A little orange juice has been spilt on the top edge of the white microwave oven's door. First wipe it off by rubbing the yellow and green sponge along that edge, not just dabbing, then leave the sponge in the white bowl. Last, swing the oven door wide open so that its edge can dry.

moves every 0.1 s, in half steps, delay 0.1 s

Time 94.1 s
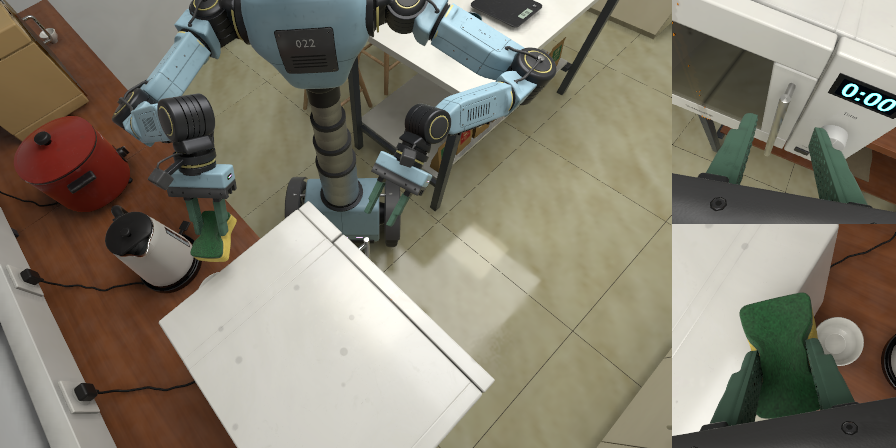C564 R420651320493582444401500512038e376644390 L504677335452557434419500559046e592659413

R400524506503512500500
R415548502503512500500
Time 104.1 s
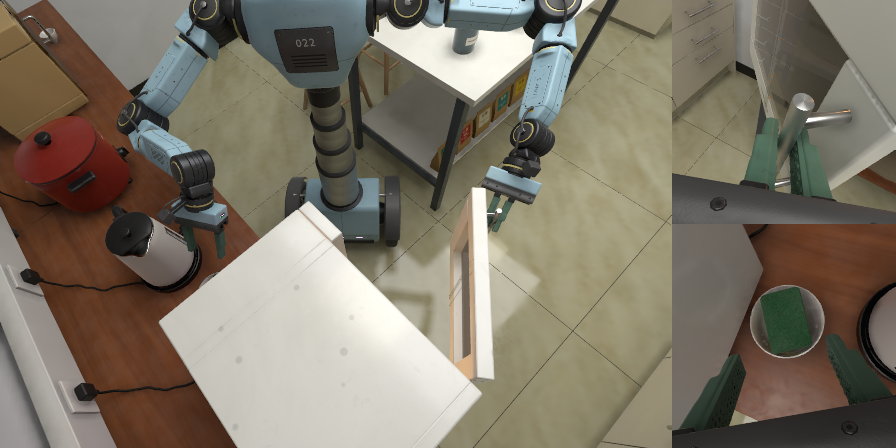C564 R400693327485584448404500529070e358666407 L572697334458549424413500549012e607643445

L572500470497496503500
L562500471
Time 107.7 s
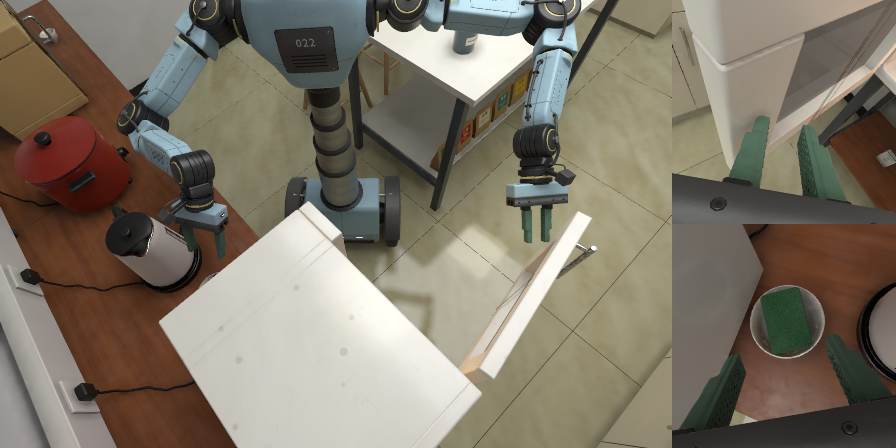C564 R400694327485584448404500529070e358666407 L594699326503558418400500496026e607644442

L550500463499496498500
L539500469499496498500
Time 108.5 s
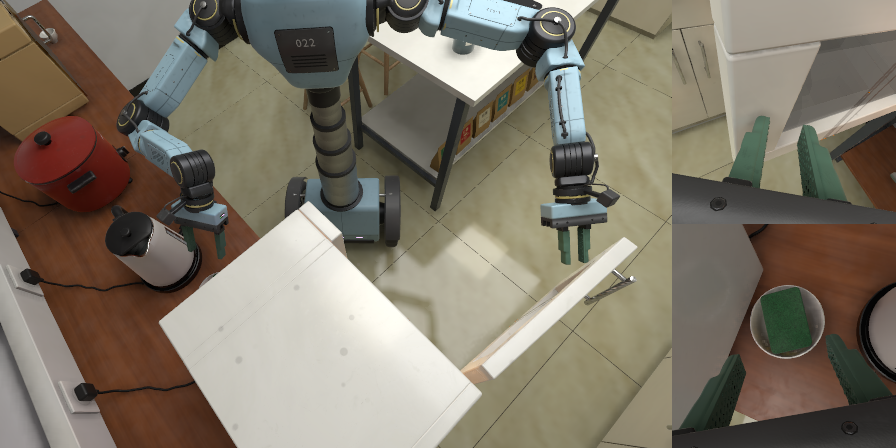C564 R400694327485584448404500529070e358666407 L609699314506558418400500492026e604650432

hold
hold
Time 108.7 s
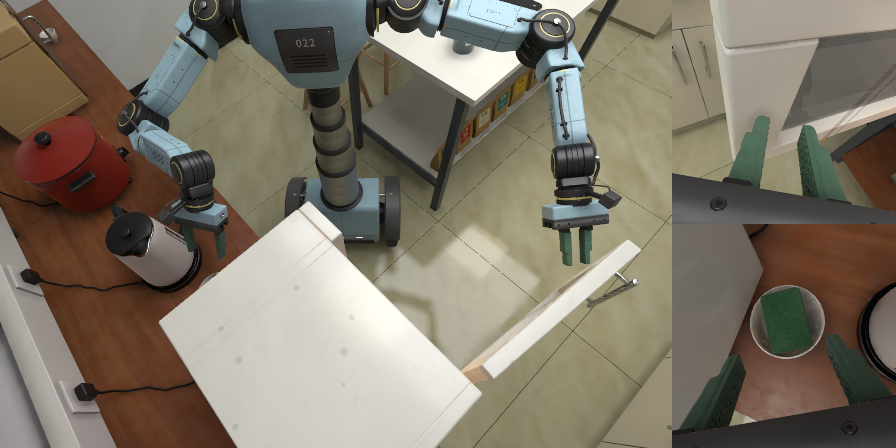C564 R400694327485584448404500529070e358666407 L609699314507558419400500492026e603650431

L497490518500500500508
L491480539500500500523
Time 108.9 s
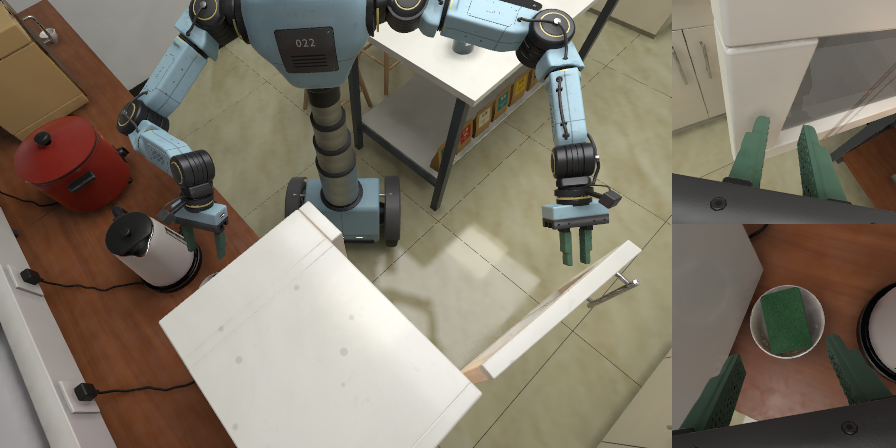C564 R400694327485584449404500529070e358666407 L609698315507558419400500492034e604649433

L485468563
L480462578500500500515
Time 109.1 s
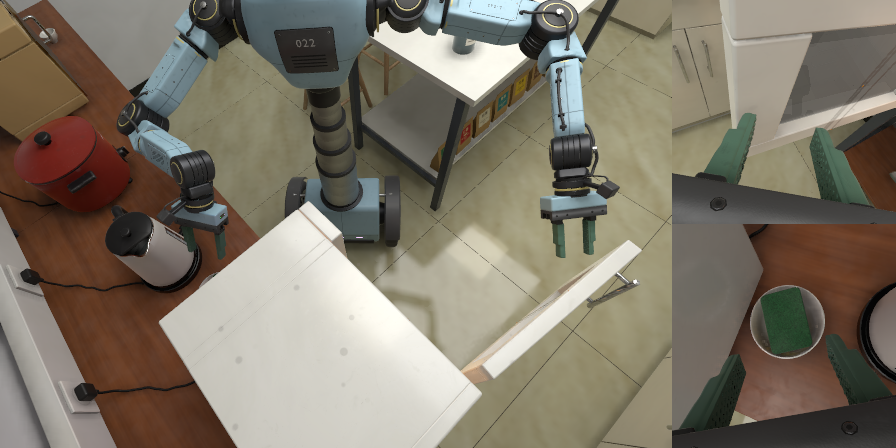C564 R400694327485584448404500529070e358666407 L608696319507558418400500492049e605648436

L478458582
L478460579500500500508
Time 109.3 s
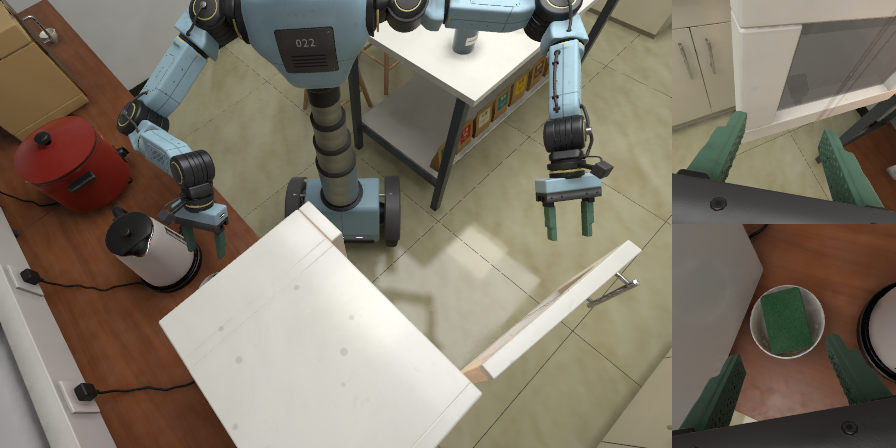C564 R400694327485584448404500529070e358666407 L605690331507557418400500491063e608639448

L482468562
L487478546
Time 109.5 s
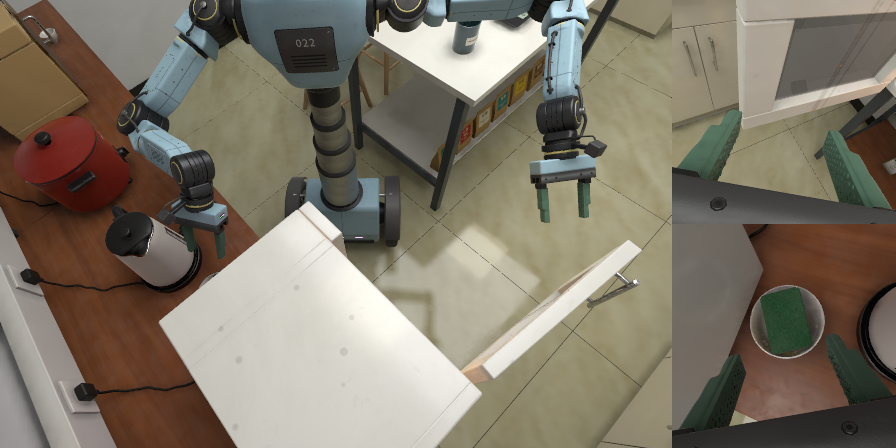C564 R400694327485584448404500529070e358666407 L604687337507557418400500491070e608636452

L493490522
L498498507
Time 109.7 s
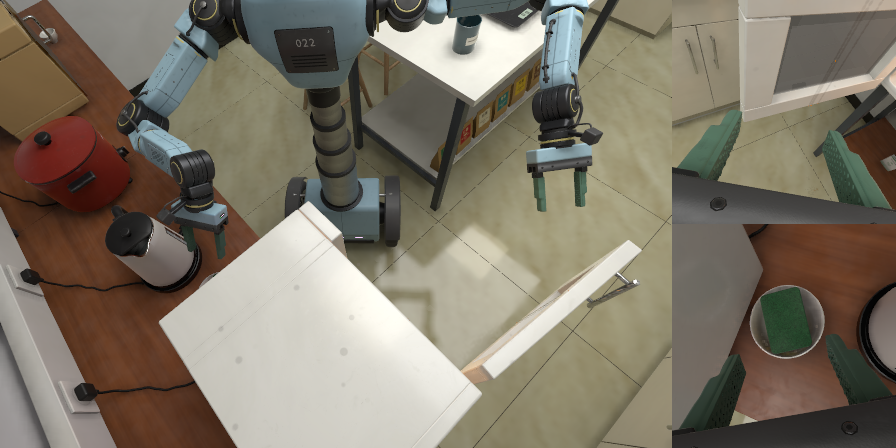C564 R400694327485584448404500529070e358666407 L602685341507557418400500491070e608632457

hold
L500500500
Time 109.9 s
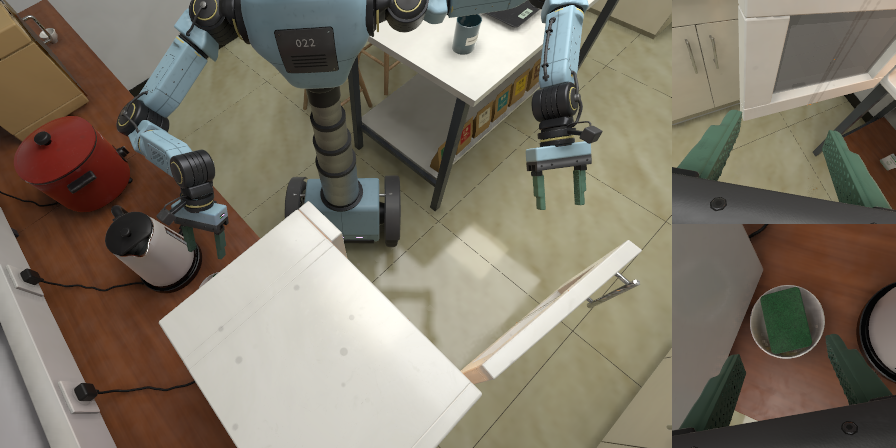C564 R400694327485584448404500529070e358666407 L603685341507557418400500491070e608631457

hold
hold
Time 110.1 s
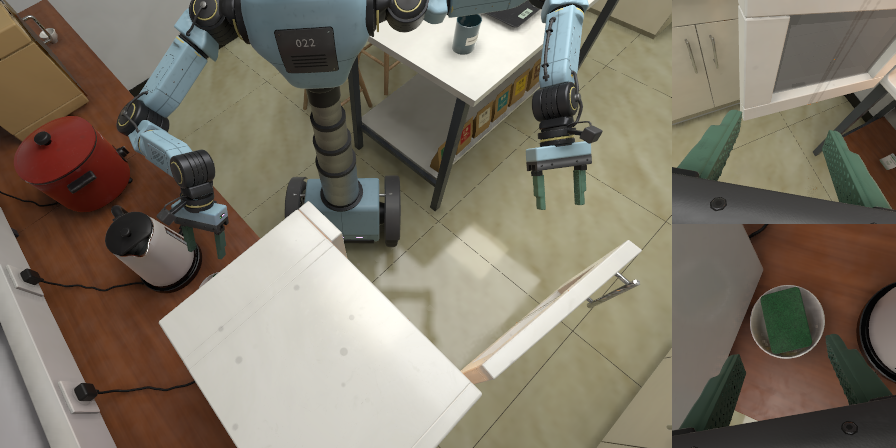C564 R400694327485584448404500529070e358666407 L602685341507557418400500491070e608631457

hold
hold
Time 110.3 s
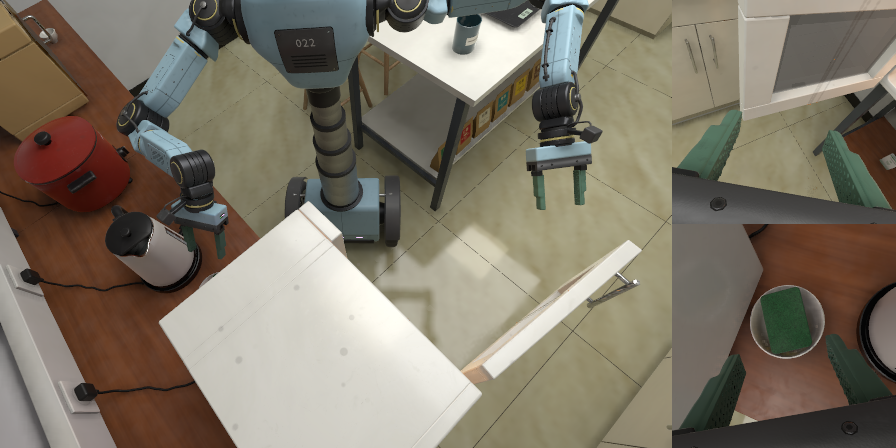C564 R400694327485584448404500529070e358666407 L602685341507557418400500491070e608631457

hold
hold
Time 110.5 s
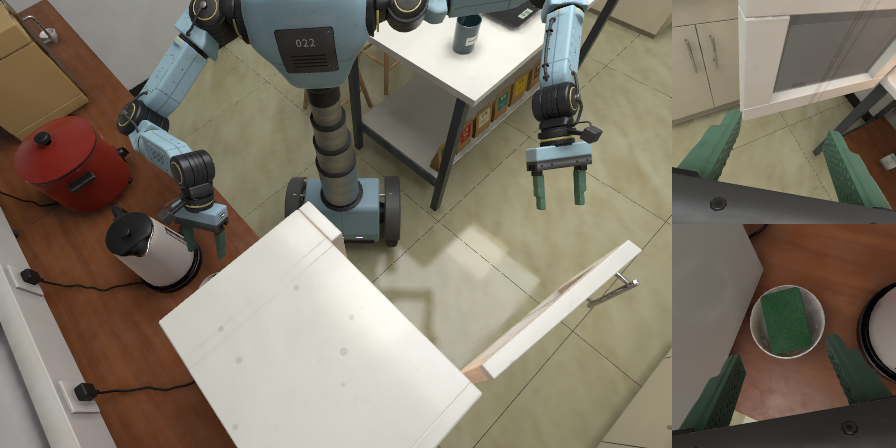C564 R400694327485584448404500529070e358666407 L602685341507557418400500491070e608631457

hold
hold
